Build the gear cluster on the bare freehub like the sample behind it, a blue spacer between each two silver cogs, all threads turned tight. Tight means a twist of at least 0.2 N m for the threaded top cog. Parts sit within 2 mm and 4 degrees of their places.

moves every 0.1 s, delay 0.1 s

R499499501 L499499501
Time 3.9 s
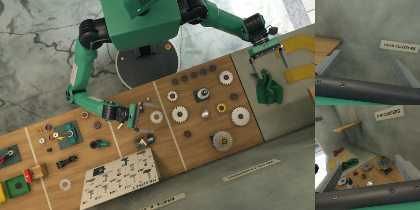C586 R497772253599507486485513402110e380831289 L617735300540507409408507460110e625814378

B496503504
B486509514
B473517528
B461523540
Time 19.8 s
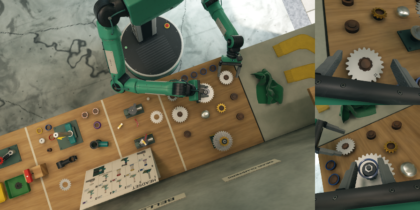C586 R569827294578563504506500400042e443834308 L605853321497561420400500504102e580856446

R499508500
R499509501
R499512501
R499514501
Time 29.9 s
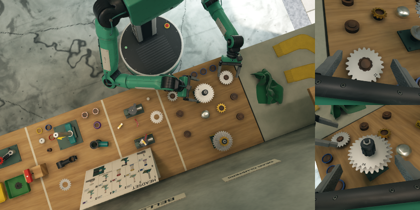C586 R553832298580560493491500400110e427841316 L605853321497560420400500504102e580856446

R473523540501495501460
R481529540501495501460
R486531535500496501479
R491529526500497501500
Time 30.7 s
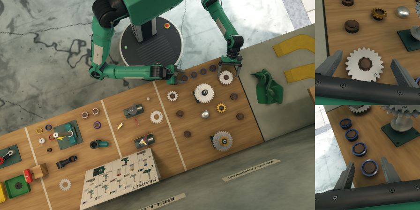C586 R539852320579562501502500400055e408846330 L605853321497561420400500504102e580856446

hold
R500499500
hold
hold
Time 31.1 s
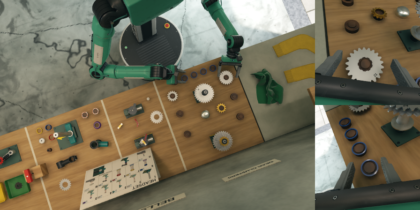C586 R540852320578562501502500400055e408846330 L605853321497561420400500504102e580856446

hold
R503506501
R507512501
R506514501
R502512500
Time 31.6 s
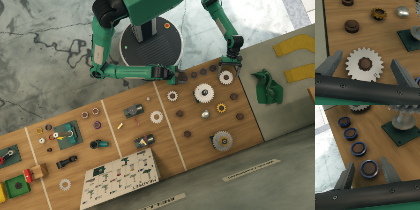C586 R541855320579562501502500400055e409847331 L605853321497561420400500504102e580856446

R499506501
R499502501
hold
R500499500500500500460
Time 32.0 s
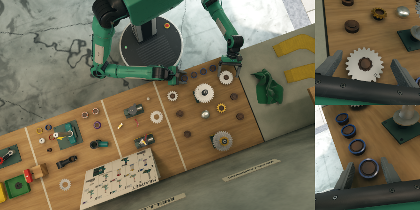C586 R542858320579562501502500400055e409848332 L605853321497561420400500504102e580856446

R499499500500500500460
R499499501500500500460
R499499501500500500490
R500497501500500500490
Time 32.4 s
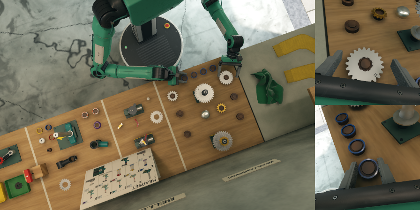C586 R542858320578562501502500400042e409847332 L605853321497561420400500504102e580856446

R500487500500500500490
R501474499
R507464493500499499500
R514458486
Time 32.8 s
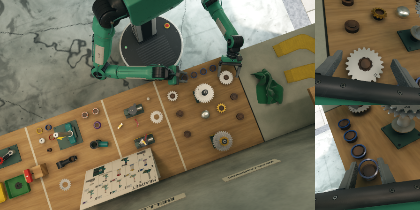C586 R542851319579562502502500400042e411847330 L605853321497561420400500504102e580856446

R520456480500499500500
R524458477500498500500
R525459476
R525461475
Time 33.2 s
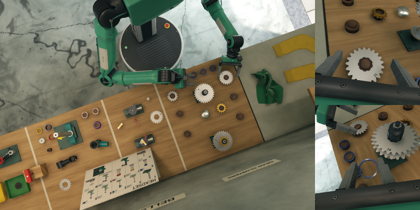C586 R552833310579562504504501400042e423842318 L605853321497561420400500504102e580856446

R526467474499499500500
R527476473
R525490475
R521503479500500499500
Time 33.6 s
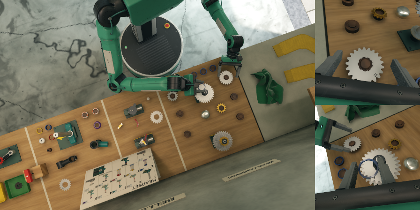C586 R563821299578562504505500400042e438834308 L605853321497561420400500504102e580856446

R512511488
R504513495500500500500
R499509500
hold
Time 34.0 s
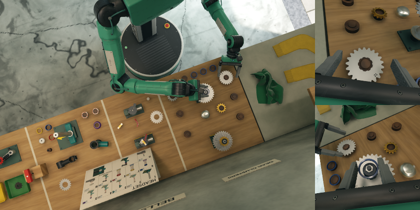C586 R568826294578562505506500400042e443833307 L605853321497561420400500504102e580856446

hold
hold
R501502499
R502504499
R501506500
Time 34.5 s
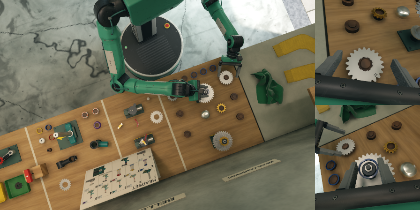C586 R569827294578562505506500400042e443834307 L605853321497561420400500504102e580856446

R499507501
R498510501
R499513501e499507507
R499514501
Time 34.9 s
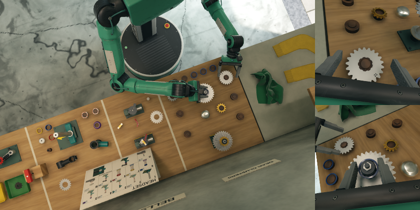C586 R569831294578562505506500400042e442835309 L605853321497561420400500504102e580856446

R499512501
R499507500
hold
hold
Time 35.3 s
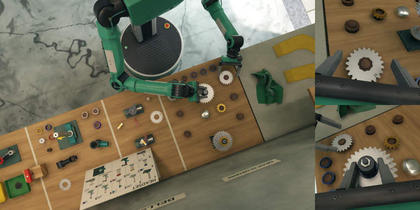C586 R569835294579562505506500400042e441837311 L605853321497560420400500504102e580856446

R499500501500500500513 L500506497
L500512494
L499513495
R498499500 L499511498
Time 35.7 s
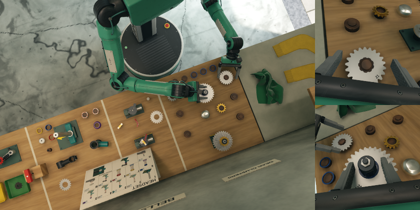C586 R569835294579562504506500400055e441837311 L605856320497560420400500504102e580856445

R489495500
R477491500500500501500 L499501501500500500460
R463489497501502507500 L499499501500500500460
R454489494502505513500 L499499501500500500460
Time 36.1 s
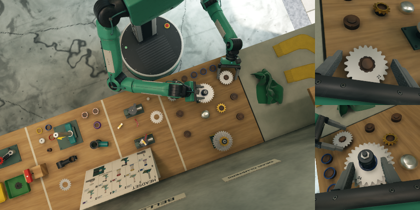C586 R562833294577563504505500400055e437837310 L605859319496561420400500504092e579857446

R450494489502506516500 L499499500500500500490
R449502484503507518540 L499499500500500500490
R451510478503507518500 L499499500500500500490
R453514474503506518500e482486491 L499497501
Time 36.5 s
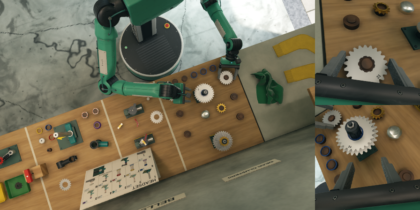C586 R541833288561580500495504400067e426830304 L605859319496561421400500504089e579857446

R455518472503506518500 L499487501500501500500
R456518473502507518500 L497475499500503500500
R455518473502507518500 L490465494500506500500
R455518473502507518500 L481459489500509500500e516494474
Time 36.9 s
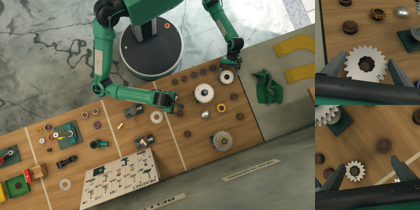C586 R522840275538593498484504401095e419824301 L604852319494561421400499507089e581856444

R455518473502506518500 L474459484500511500500
R456517473502506518500 L468462480500512500500
R459519476502506517500 L466463478500512500500
R466521481502506515500 L466464478499512500500
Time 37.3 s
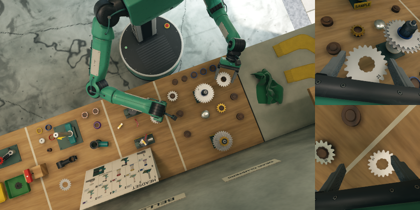C586 R504849263512599499474502403095e413818298 L592835311482561423403500523089e588853432

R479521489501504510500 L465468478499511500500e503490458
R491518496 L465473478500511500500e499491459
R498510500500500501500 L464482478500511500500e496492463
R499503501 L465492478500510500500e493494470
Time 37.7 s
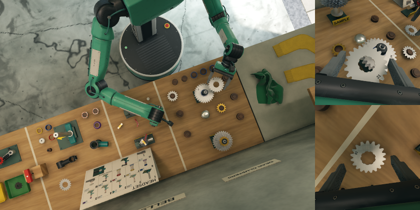C586 R496857259500600500469500405095e412817297 L578823301469561427408500539089e590849415

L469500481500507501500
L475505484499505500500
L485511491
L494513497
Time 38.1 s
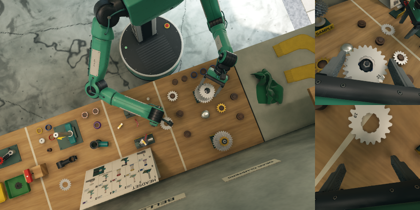C586 R496858259500600500469500405095e412817297 L565824292462561430412500548089e587847405

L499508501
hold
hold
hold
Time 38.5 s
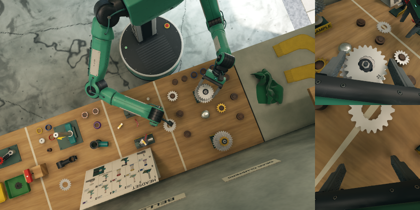C586 R496857259500600500469500405095e412817297 L565827292462561430412500548089e586848406

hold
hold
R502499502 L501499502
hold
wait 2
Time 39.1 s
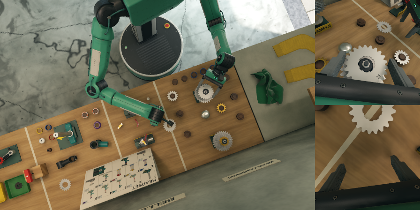C586 R497858259500600500469500405095e412817297 L565827292462561430412500548089e586848406

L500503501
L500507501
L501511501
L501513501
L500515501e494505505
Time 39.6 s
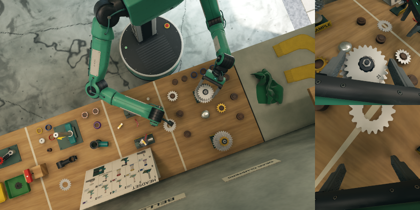C586 R497858259500600500469500405095e412817297 L565830292462561430412500548089e586849408

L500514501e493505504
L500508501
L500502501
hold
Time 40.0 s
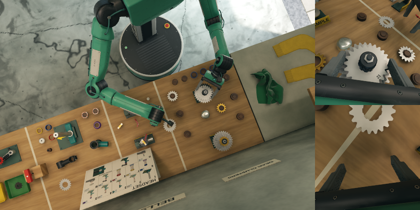C586 R496858259500600500469500405095e412817297 L565836292462561430412500548089e583851410

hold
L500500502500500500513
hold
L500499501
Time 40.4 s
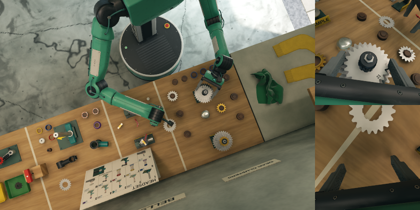C586 R497858259500600500469500405095e412817297 L565836292462561430412500548101e583851410

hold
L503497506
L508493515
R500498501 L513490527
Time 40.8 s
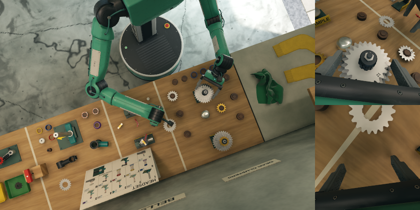C586 R496858259500600500469500405095e412817297 L566836293462561430412500548102e584851410

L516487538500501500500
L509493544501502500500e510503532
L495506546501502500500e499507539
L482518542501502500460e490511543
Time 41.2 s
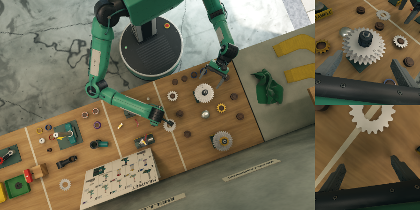C586 R497857259500600500469500405095e412817297 L570833310461561431413500549102e589851421

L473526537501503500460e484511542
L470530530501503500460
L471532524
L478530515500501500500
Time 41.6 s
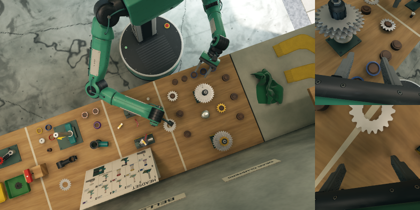C586 R496857259500600500469500405095e412817297 L559844324459562433415500552056e582855439

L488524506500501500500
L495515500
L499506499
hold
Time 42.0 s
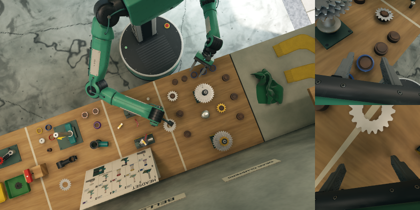C586 R497857259500600500469500405095e412817297 L554853326458562433415500553056e577857447

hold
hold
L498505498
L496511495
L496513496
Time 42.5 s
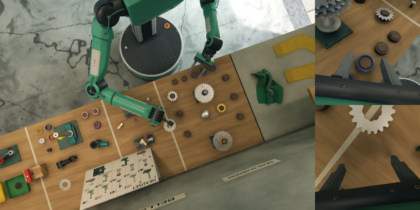C586 R497857259500600500469500405095e412817297 L554854325458562434415500553056e577857447

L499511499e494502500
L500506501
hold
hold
